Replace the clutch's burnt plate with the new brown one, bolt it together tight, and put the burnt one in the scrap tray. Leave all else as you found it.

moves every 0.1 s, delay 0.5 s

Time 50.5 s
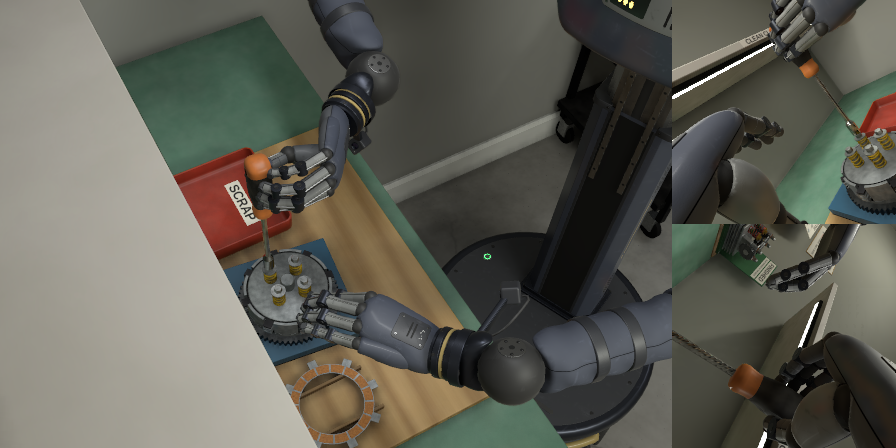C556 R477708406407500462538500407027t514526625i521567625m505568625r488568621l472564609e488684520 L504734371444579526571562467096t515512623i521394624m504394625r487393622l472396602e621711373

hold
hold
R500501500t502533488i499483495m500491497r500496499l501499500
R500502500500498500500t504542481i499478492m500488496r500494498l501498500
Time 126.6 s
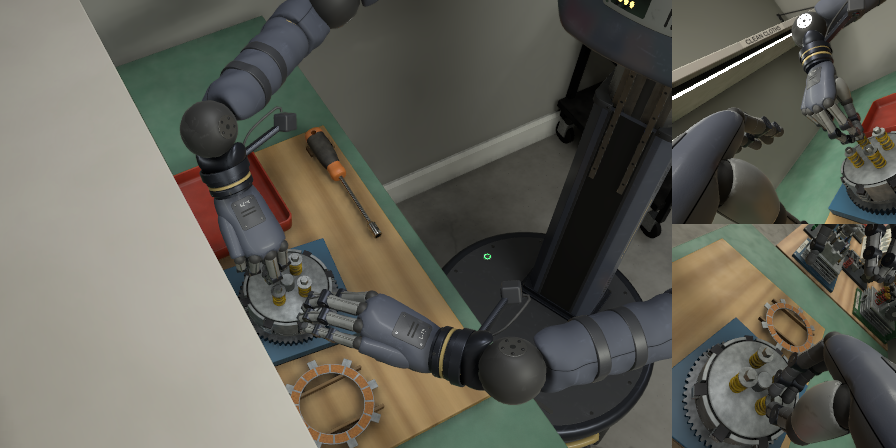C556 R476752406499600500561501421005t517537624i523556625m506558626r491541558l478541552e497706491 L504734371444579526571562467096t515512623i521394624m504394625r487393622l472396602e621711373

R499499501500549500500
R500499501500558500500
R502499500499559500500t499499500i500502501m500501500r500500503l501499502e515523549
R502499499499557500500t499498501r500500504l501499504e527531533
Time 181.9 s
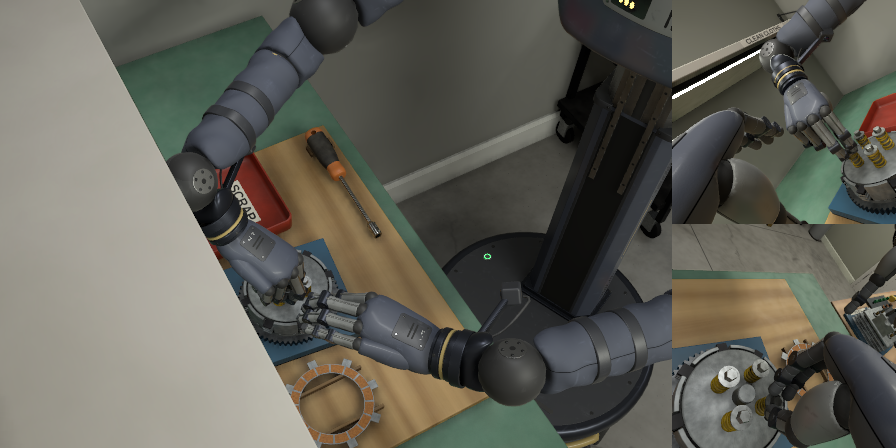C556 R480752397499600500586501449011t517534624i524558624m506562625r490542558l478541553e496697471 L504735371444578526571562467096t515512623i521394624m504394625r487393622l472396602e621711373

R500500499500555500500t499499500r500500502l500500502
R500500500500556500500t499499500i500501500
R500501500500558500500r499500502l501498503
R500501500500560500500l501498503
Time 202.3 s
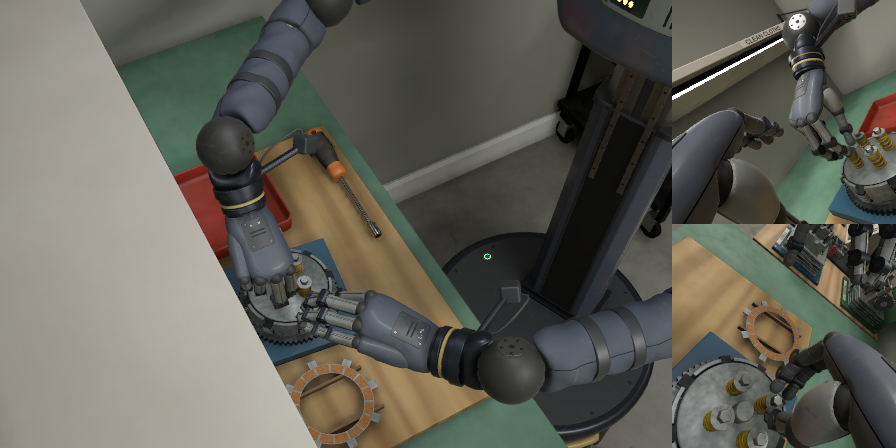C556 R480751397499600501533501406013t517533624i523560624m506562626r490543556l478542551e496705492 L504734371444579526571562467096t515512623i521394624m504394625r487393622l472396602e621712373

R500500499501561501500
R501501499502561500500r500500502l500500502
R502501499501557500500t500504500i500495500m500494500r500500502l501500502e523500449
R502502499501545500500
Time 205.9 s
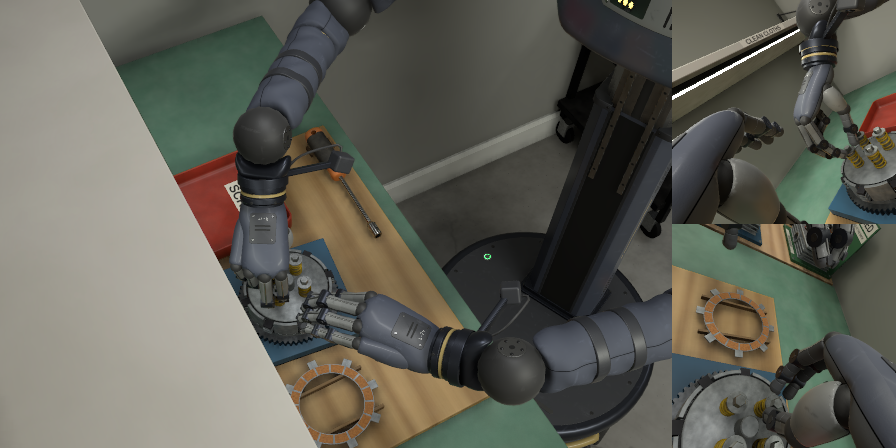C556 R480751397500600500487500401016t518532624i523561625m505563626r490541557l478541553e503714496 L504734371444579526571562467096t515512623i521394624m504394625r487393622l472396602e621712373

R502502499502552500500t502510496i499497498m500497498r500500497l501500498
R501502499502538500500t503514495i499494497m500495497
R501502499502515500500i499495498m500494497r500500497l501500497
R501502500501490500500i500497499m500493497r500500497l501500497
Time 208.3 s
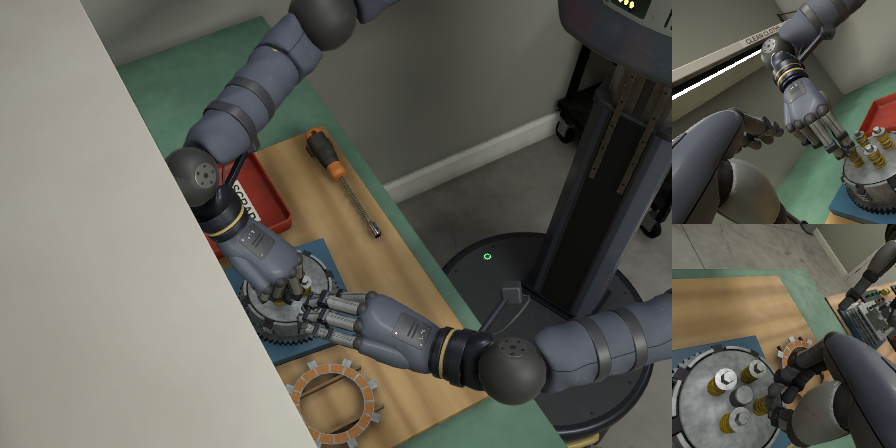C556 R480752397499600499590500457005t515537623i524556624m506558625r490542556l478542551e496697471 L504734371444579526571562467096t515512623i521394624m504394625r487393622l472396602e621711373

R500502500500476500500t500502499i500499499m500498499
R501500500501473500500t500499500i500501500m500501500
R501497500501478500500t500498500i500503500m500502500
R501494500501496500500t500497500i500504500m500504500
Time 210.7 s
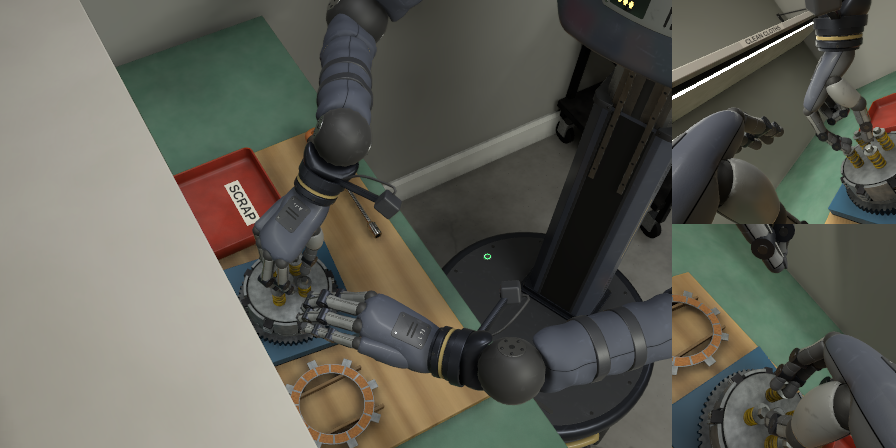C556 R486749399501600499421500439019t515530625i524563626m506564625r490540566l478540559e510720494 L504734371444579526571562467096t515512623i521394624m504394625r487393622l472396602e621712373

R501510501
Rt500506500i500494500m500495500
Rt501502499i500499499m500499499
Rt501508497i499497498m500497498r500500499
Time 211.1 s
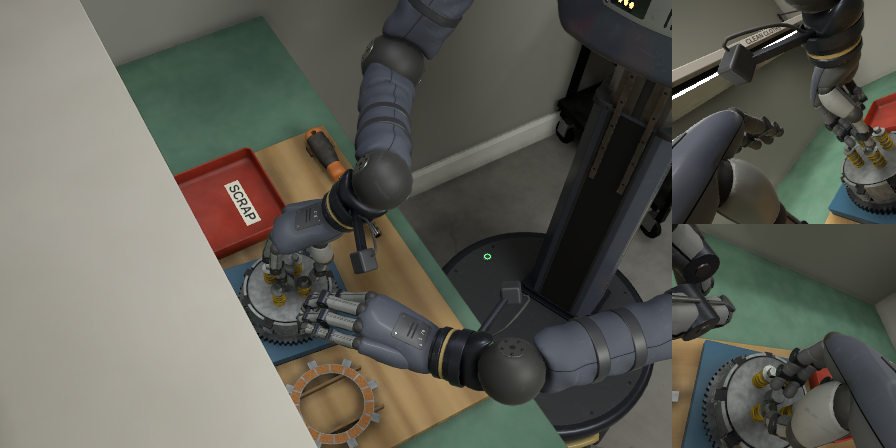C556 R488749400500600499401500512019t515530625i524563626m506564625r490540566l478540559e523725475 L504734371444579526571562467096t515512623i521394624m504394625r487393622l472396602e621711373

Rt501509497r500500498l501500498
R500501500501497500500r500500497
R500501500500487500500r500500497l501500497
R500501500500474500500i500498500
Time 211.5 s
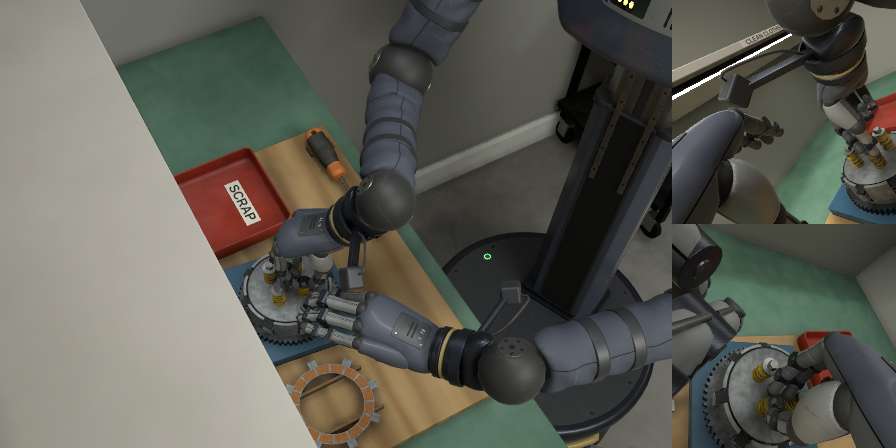C556 R489753400500600499403500523012t515533625i524558626m506560626r490540566l478540559e524725472 L504734371444579526571562467096t515512623i521394624m504394625r487393622l472396602e621711373

R499501500500458500500i500497500m500497499r500501498l500500498
R499501500500446500500t500508498r500501498l500501498e471491550
R499501500500440500500t501509497i499497499m500496499r500501498
R500501500500439499500t501511496i499496498m500495498r500501498l500501498
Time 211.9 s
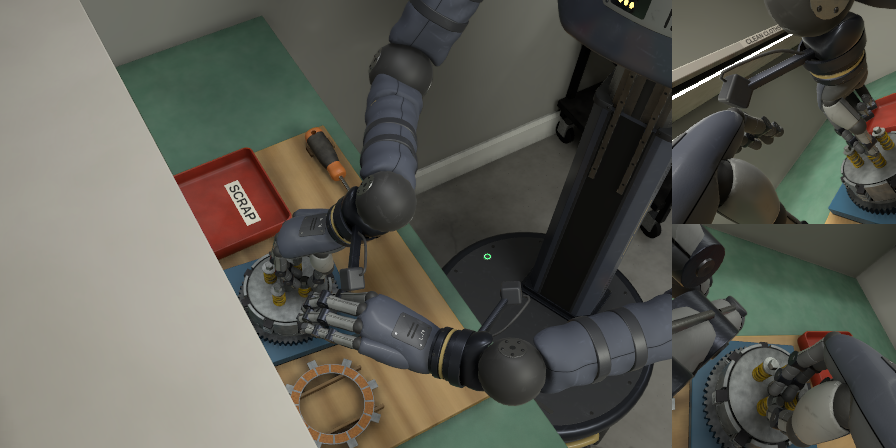C556 R489753400500600500402500522008t515535624i523557624m506560625r490540564l479540558e524725473 L504734371444578526571562467096t515512623i521394624m504394625r487393622l472396602e621712373

R500502500500440499500t501512496r499501498l500501498
R500502500499441499500t500513496i499495499m500494498r499501498
R500501500499446500500
R500502500499451500500r500501498l500500498
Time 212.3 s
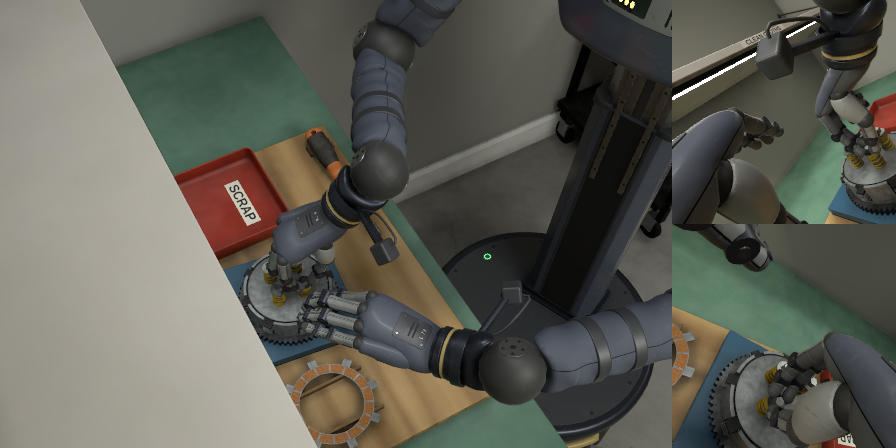C556 R489753400500600500406500467007t515535624i524556625m506559625r490541561l479540555e516724487 L504734371444578526571562467096t515512623i521394624m504394625r487393622l472396602e621711373

R499502500500452499500
R499502500500452499500t501514495i499495498m500493497r500501498
R499502499500451500500
R499502499500446500500
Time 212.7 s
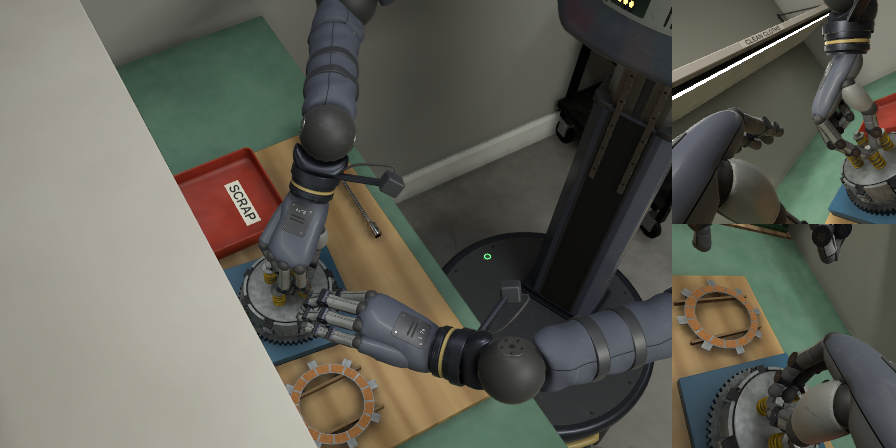C556 R489753400500600501465501406006t516536624i523555624m506559625r490542559l478541553e502713502 L504734371444579526571562467096t515512623i521394624m504394625r487393622l472396602e621711373

R500502499500443500500
R500502499500451499500
R500502499500464499500
R500502499500479500500
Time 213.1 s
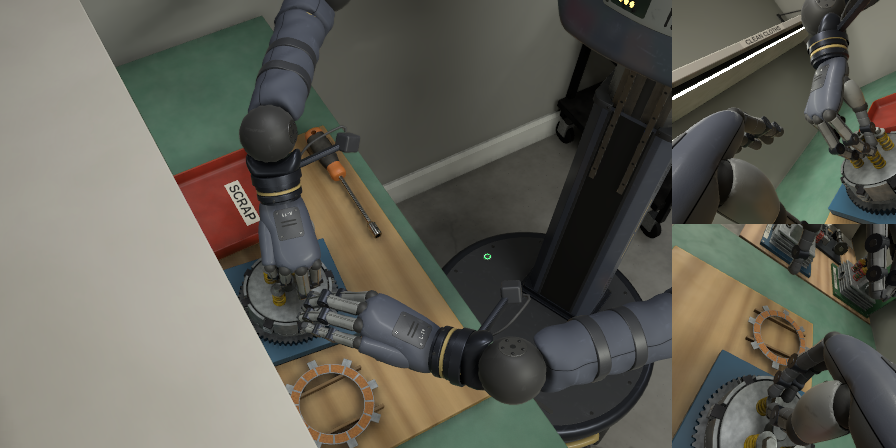C556 R489752401500600500534500406005t516537624i523555625m506559625r490543557l478541551e495704499 L504734371444579526571562467096t515512623i521394624m504394625r487393622l472396602e621711373

hold
hold
hold
R500501499t499507498i499497499m500496498
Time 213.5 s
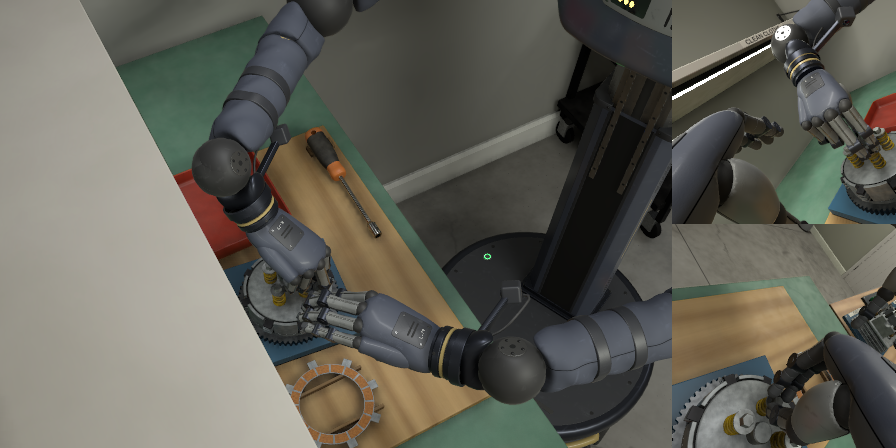C556 R489752401500600500589500455005t517537624i524555625m507559625r490543556l478541551e494700480 L504734371444579526571562467096t515512623i521394624m504394625r487393622l472396602e621711373

R500501499500502500500t500501500i500499500m500499500
R500500499500511500500t500499500i500501500m500501500
R501499499500524500500t500497500i500503500m500503500e496505526
R500500499500541500500t500496500i500505500m500504500
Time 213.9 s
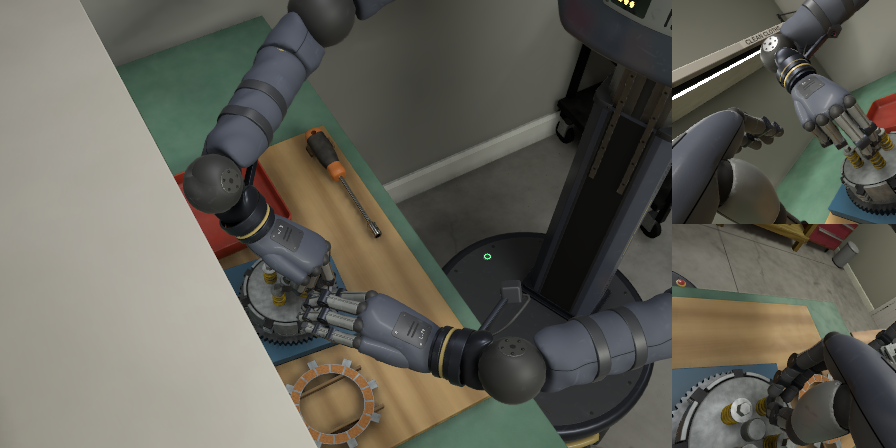C556 R489752401500600500596500471005t517537624i524555625m507559626r490543556l478541551e495698475 L504734371444579526571562467096t515512623i521394624m504394625r487393622l472396602e621711373

R500500500500553500500
R501499501500556500500m500502500
R502499500499554500500e515522538
R502499499499553500500i500502500r500499502l500499501e529537524
R501500500500554500500t499499500r500498503l500499503e532537514
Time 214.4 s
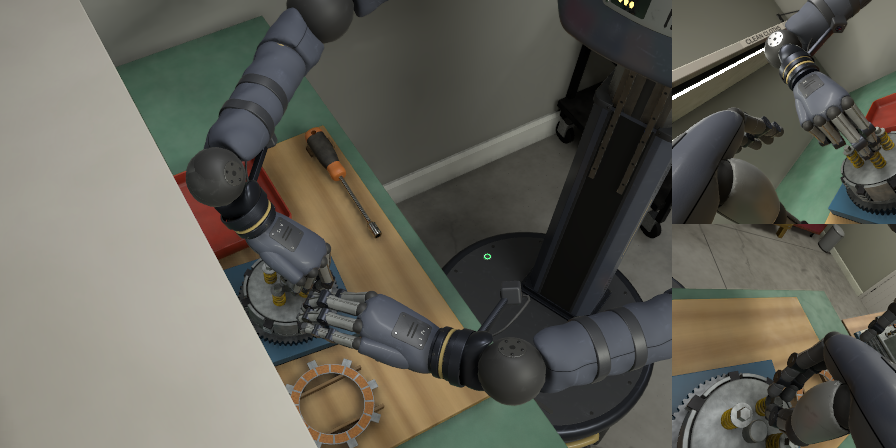C556 R489752400500600500590500456008t517535624i524556625m507560626r490543556l478541551e494699480 L504734371444578526571562467096t515512623i521394624m504394625r487393622l472396602e621711373

R499500500500555500500r500497505
R499500499500558501500i500501500r500499506l501499505
R500500500500560501500t499499500m500499499
R500500500500562501500r500500504l500500503
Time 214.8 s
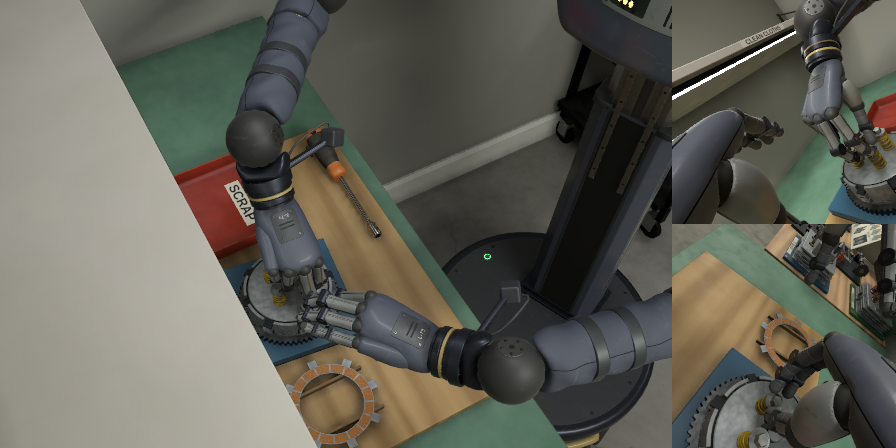C556 R489752400500600501533501406015t517532624i524560625m507563626r490543556l478541551e496705499 L504734371444579526571562467096t515512623i521394624m504394625r487393622l472396602e621711373

R500500499501562500500l500500502
R500501499502562500500r500500502
R501502500502556500500t500504500i500497500m500496500r500500501l501499502e525503449
R502503500501543500500
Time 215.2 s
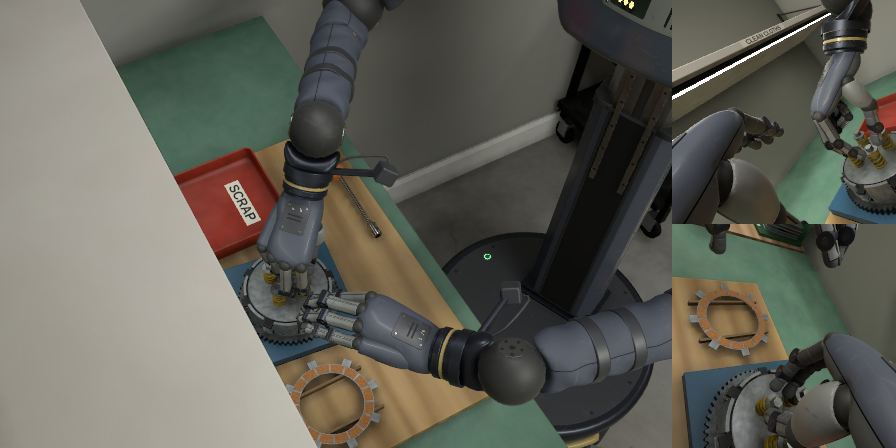C556 R489752400501600500455500411016t516531624i524562625m507564626r490540561l478540555e509719501 L504734371444579526571562467096t515512623i521394624m504394625r487393622l472396602e621711373

R501502501501523500500t500504500i500497500
R501501501501497500500t500504500i500496500m500501500
R500501501501473500500t500499500i500498500
R499502501501454500500t500504498m499498499e476498543
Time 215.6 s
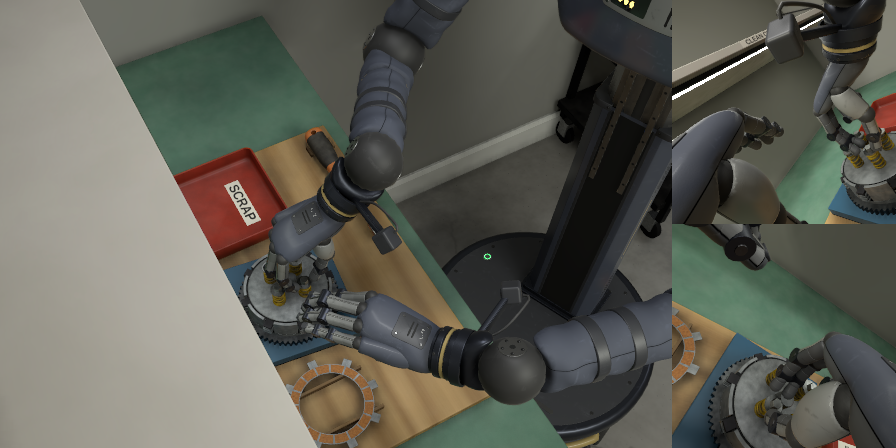C556 R488752400500600499402500479016t515531624i524562625m507562625r490540565l478540558e524728483 L504734371444579526571562467096t515512623i521394624m504394625r487393622l472396602e621711373

R499502501501443500500t500508498i499498499m499495499r500500497l500501498
R500501501500439500500
R500501501500439499500t499507498r500500497l501500497
R500502501500440499500t498506498r500501497l500500498
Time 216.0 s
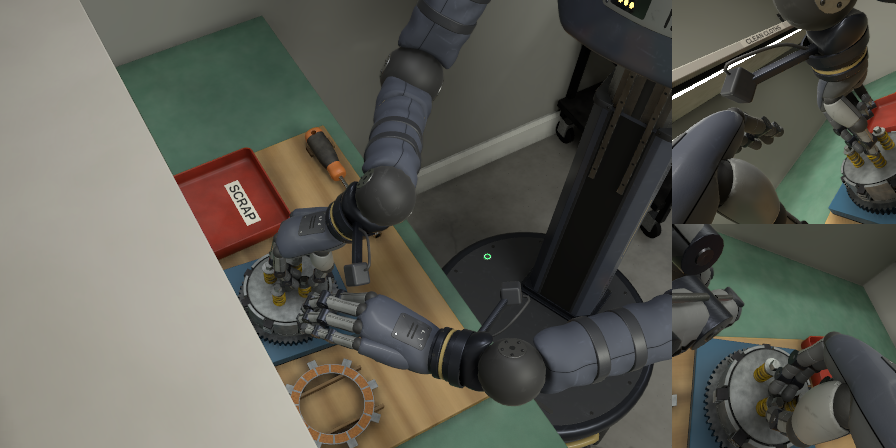C556 R489752400500600499401500513010t515534624i524559625m507560625r490540566l479539559e528727474 L504734371444578526571562467096t515512623i521394624m504394625r487393622l472396602e621711373

R499502500500442500500t498506498m500496499l500501498
R499502500499445500500t499507498i500499500r500501498l500501498
R499501500499447499500t499509497i500498499m500495498r500501498
R499502500500449499500t499510497r500501498l500501498
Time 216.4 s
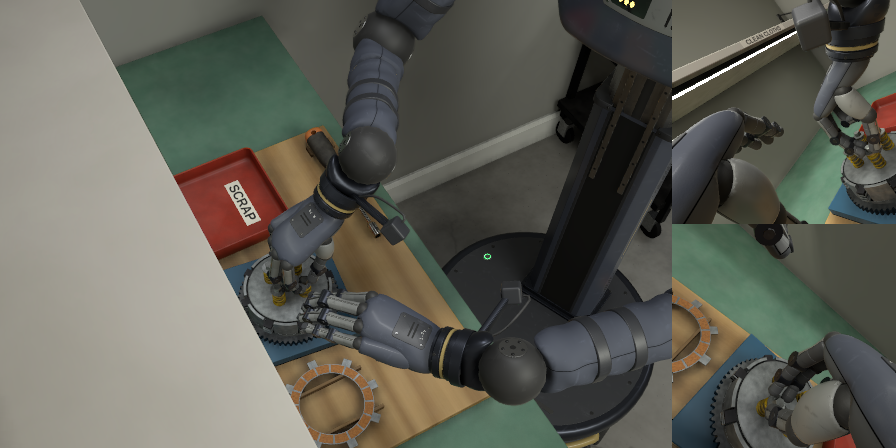C556 R489753400500600500419500442007t517536624i523556624m506559625r490540564l479539558e517724493 L504734371444578526571562467096t515512623i521394624m504394625r487393622l472396602e621711373

R499502500500449499500t498511496i499497499m500494497r500501498l500501498
R499502500500447500500
R500502499500442500500t498511496i499496499m500493497r500501498l500500498
R500502499500446499500t499506498i500498499m500497498r500500499l500500499
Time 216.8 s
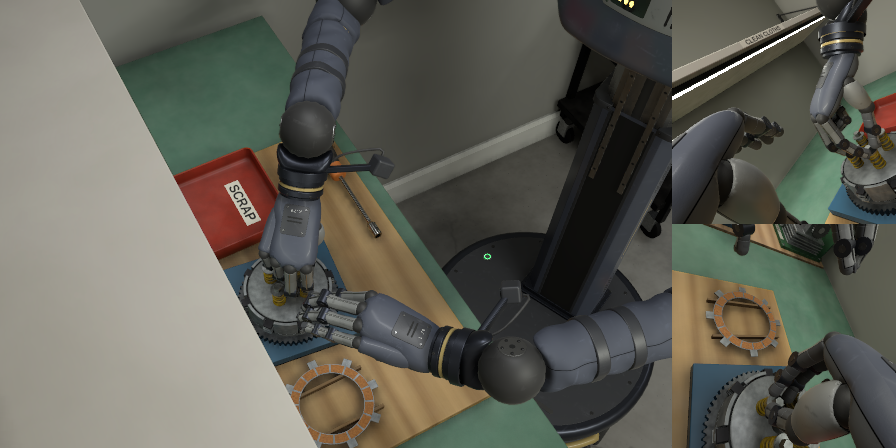C556 R489752400499600501489501401006t518536624i523556624m506558625r490541561l478540555e503713502 L504734371444579526571562467096t515512623i521394624m504394625r487393622l472396602e621711373

R500501499500458499500t500499500i501500500m501500500r500500501l500500501
Rt500498500i500502500m500502500
R501499500500505500500t499497500i500503500m500503500
R501499500500529500500t499497500
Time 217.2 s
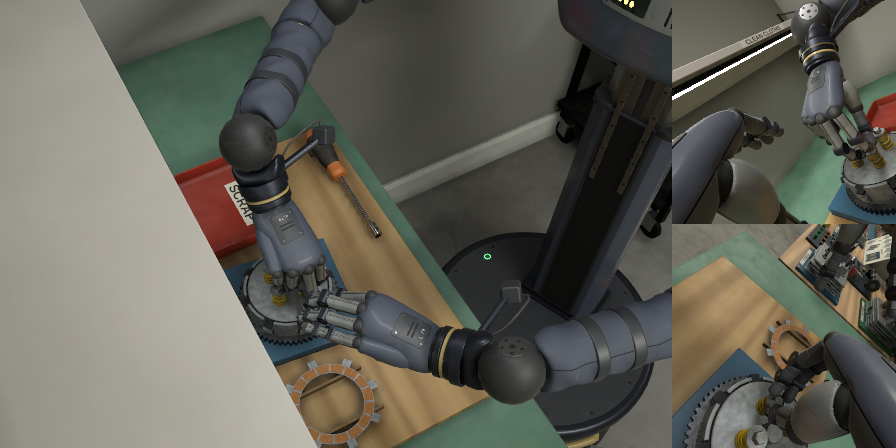C556 R489752401499600500560501420004t518538623i523556624m505558625r490542559l478541553e496705492 L504734371444579526571562467096t515512623i521394624m504394625r487393622l472396602e621711373

R500499500500547500500m500502500e499512546
R500499501500555500500
R501499501499555500500e513521542
R501499500499553500500t498498500i500501500m500501500r500498503l501499502e520526531
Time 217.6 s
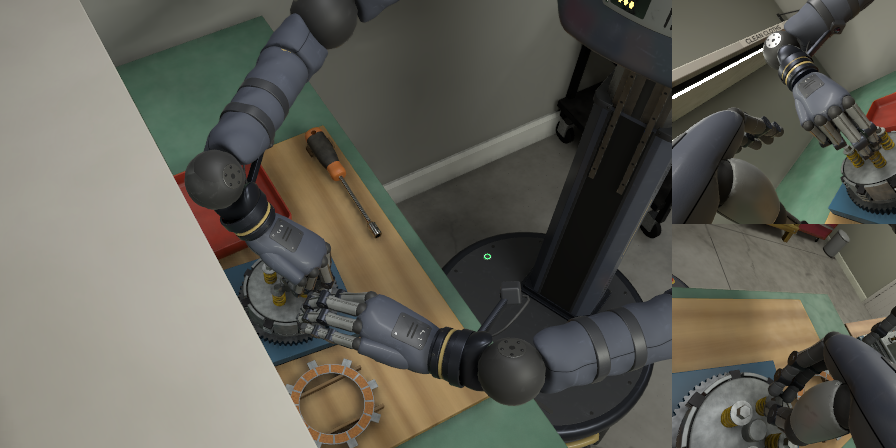C556 R489752400500600500594500465006t520537623i524556624m506559625r490542559l478541553e496700476 L504735371444579526571562467096t515512623i521394624m504394625r487393622l472396602e621711373

R501500499500552500500t497498501i500502501l501499503
R500500499500552500500t497498501i500503501r500499504l500500503e520521511
R501500499500553500500t498498501r500499504l500500503
R500500500500556500500m501500500r500500502
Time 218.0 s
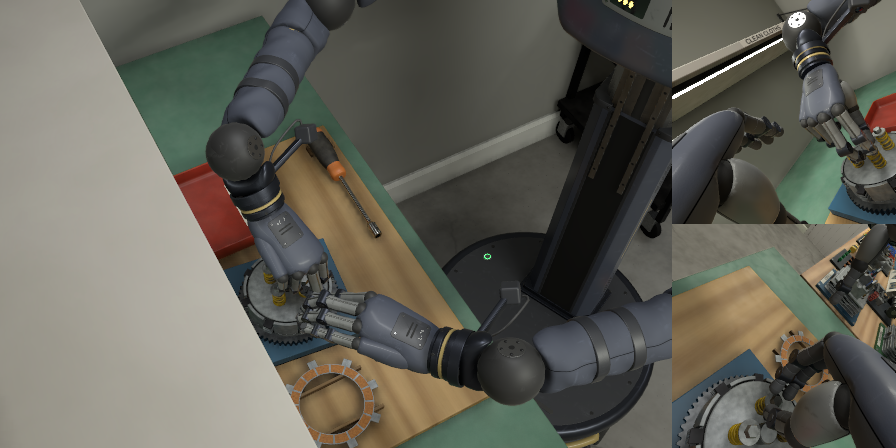C556 R489752401500600501559501419011t519534623i524559624m506562625r490543559l478541553e496704492 L504734371444579526571562467096t515512623i521394624m504394625r487393622l472396602e621711373

R500500499500559501500r500500502
R500500499501561501500l500499501
R501501499501561500500
R500501500501561500500t500503499i500499500m500499500r500500501l500499501
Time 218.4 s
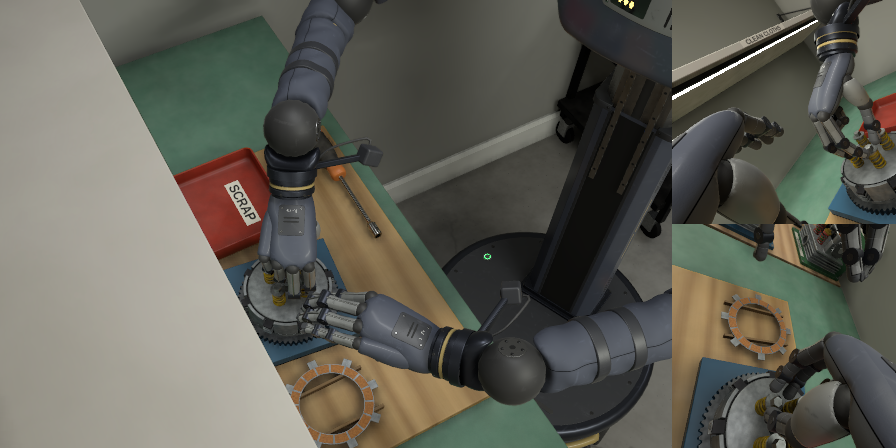C556 R489752400500600500486501401015t516532624i524561625m506563625r490541562l479540556e504714502 L504734371444579526571562467096t515512623i521394624m504394625r487393622l472396602e621711373

R501502500501552500500t500506499i500496500m500496500
R502502500502539500500t500505500
R502502500502515500500t500499500i500496500m500495500
R500502500501490500500t501500500i500501500m499500500
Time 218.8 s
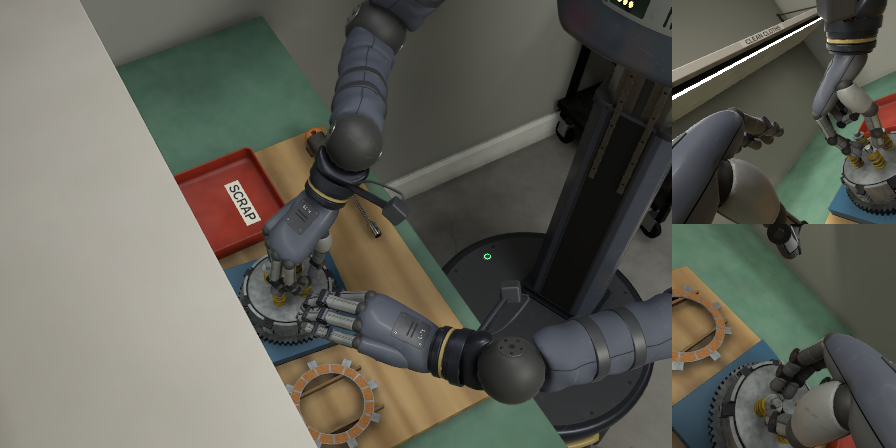C556 R489752400500600499417500444017t515531625i524562625m507562625r490540565l478540558e518725492 L504734371444579526571562467096t515512623i521394624m504394625r487393622l472396602e621711373

R500502500501466500500t501505498i500499499m499497498r500500499l501500499e482501533
R500502500501449500500r500500497l501500498
R500501500500440500500t500507498i499497499m500497499l501500497
R500501500500438499500t500508498r500500497
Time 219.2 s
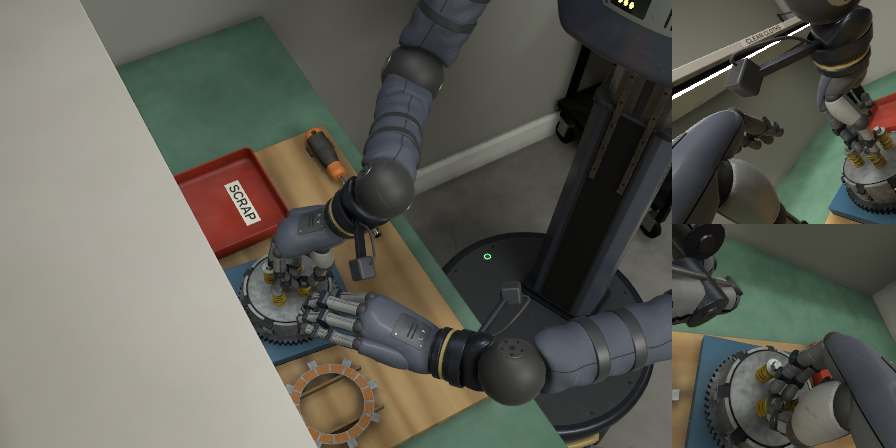C556 R489752400500600499401500515010t515534624i524559625m507560625r490540566l478539559e530728473 L504734371444579526571562467096t515512623i521394624m504394625r487393622l472396602e621711373

R500501500500438500500t500509498i499497500m500496499r500500497l500500498e461475543
R500501500500438500500t500509497i500497499r500500497l500500498
R500501500500442499500t500511497i500497499m500495498r500500497l500500498
R500502500500446499500t500512496i500496498m500494497r500500497l500501498
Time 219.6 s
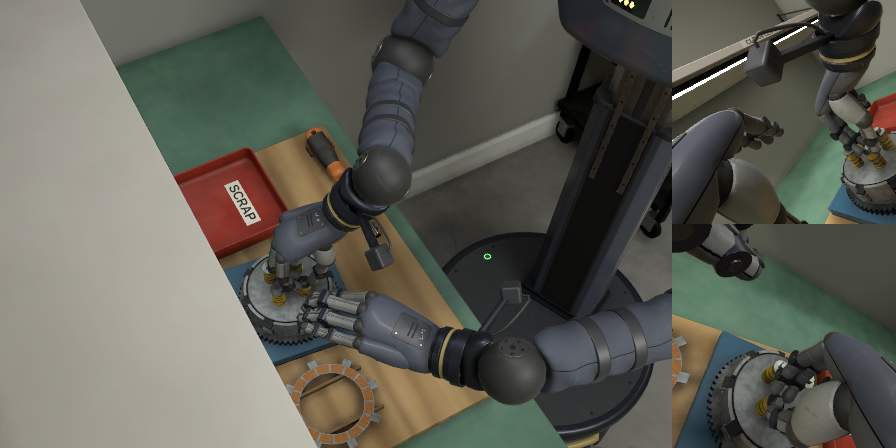C556 R489753400500600500403500476008t516535624i524558624m506558624r490540565l479539558e524728483 L504734371444578526571562467096t515512623i521394624m504394625r487393622l472396602e621711373

R500502500499448499500
R500502500499447499500t499512496i499496499r500501498l500501498
R500502500500446500500e485480469
R500502499500443500500
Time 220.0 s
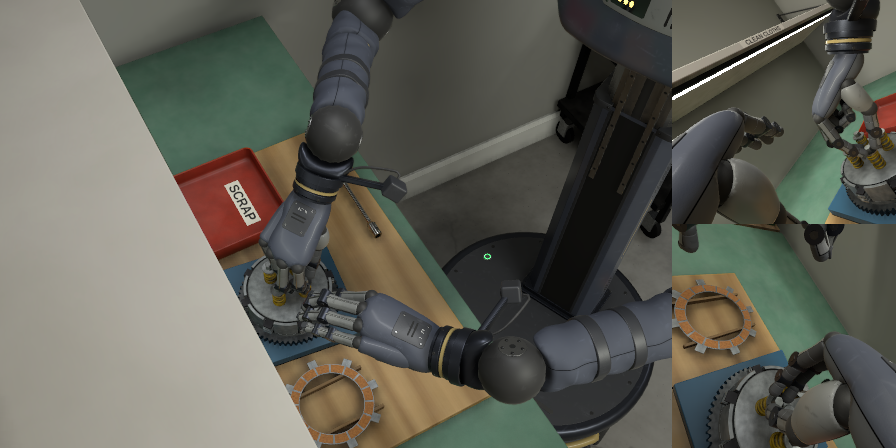C556 R489752400499600501458500409007t517536624i523557625m506558625r490540561l479539555e508718501 L504734371444579526571562467096t515512623i521394624m504394625r487393622l472396602e621711373

R500502499500442499500r499501499l500501499
R501501499500451499500
R501501499500465499500
R501501500500481500500r500501499
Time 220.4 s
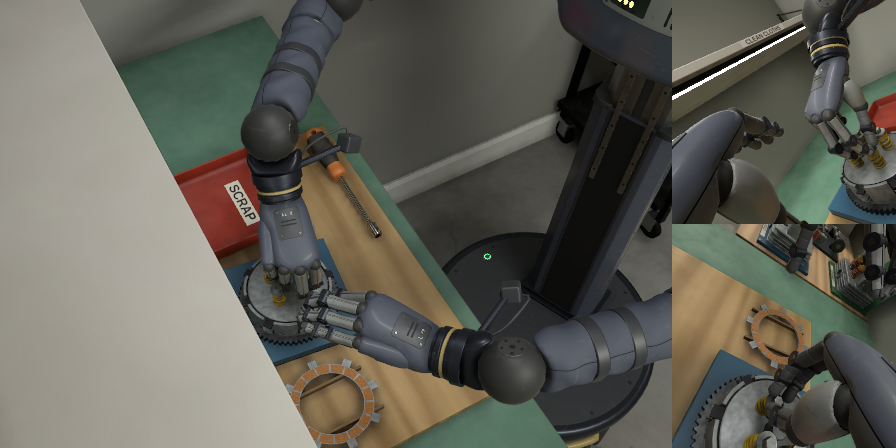C556 R489752401500600500533500406006t517537624i524556624m506559625r491540558l479540553e498708498 L504734371444579526571562467096t515512623i521394624m504394625r487393622l472396602e621711373

R501501500
R501501500500498500500
hold
hold
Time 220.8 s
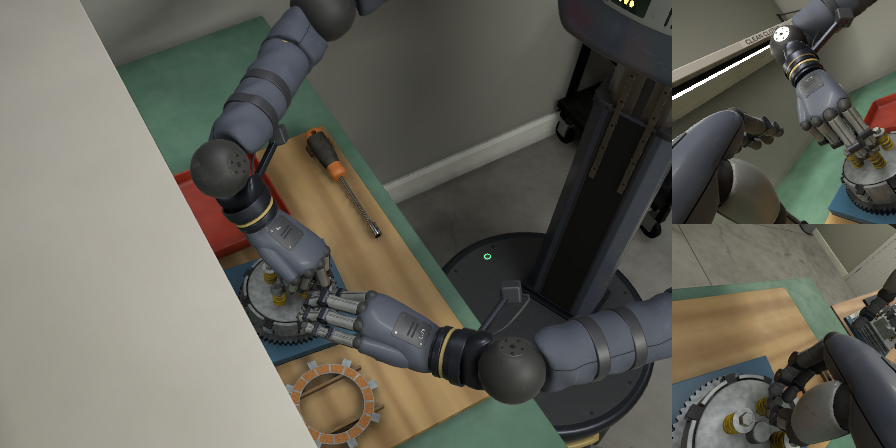C556 R489752400500600500590500456006t517537624i523556624m506559625r490542557l478541552e495701479 L504734371444579526571562467096t515512623i521394624m504394625r487393622l472396602e621711373

Rt499509497i499497499m500495498
Rt500503499i500499499m500498499
Rt500499500i500501500m500501500
Rt500498500i500502500m500503500
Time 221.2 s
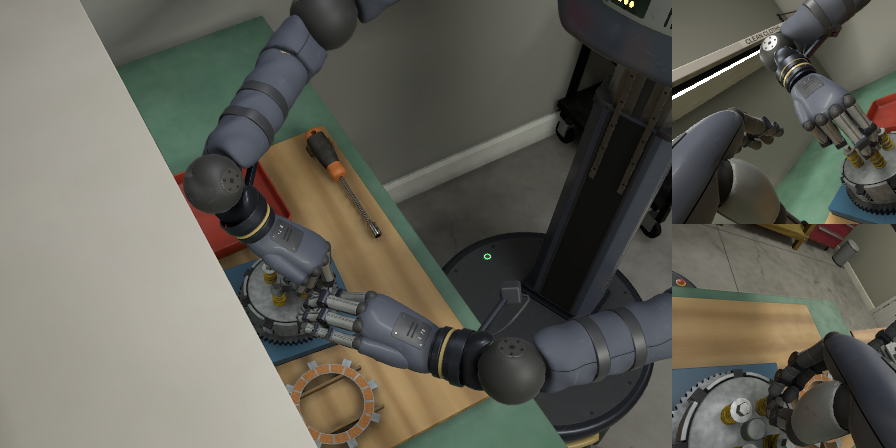C556 R489752400500600500596500471006t517537624i523556624m506559625r490542556l478541551e496699474 L504734371444579526571562467096t515512623i521394624m504394625r487393622l472396602e621711373

Rt500497500i500503500
Rt500498500
R500500500500502500500m500501500
R500499500500511500500
R500498500500524500500t500499500
R500499501500541500500
R500499501499553500500
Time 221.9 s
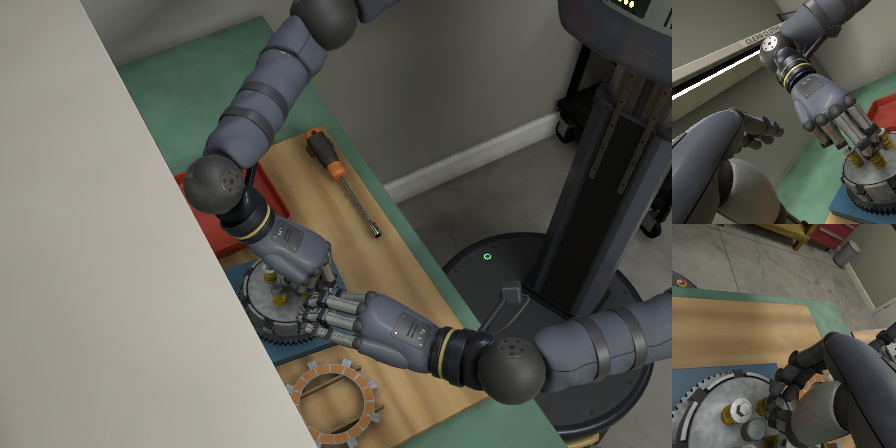C556 R489752401500600500596500471009t517535624i523558624m506561625r490542556l478541551e496699474 L504734371444579526571562467096t515512623i521394624m504394625r487393622l472396602e621711373

R501499501499556500500t499499500i500501501r500499502l500499501e507517549
R501499500499554500500i500502501m500501500r500497503l501497503e515522537
R501500499499553500500t498498501i500502501r500499506l501498505
R501500499500552500500i500502500m501501500r500499504l500499503e519521516
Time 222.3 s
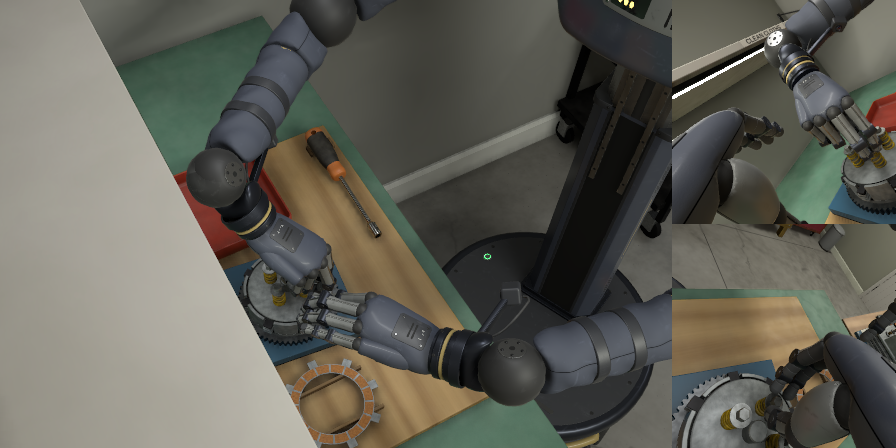C556 R489752400500600501590500456012t517533624i523559624m506562625r490542556l478541551e496701479 L504735371444578526571562467096t515512623i521394624m504394625r487393622l472396602e621711373

R500499499500552500500r500500503l500500502
R500500499500554500500i500501500r500500502l500500502
R500500499500557500500r500500502
R501501500501560500500r500500502l501500502
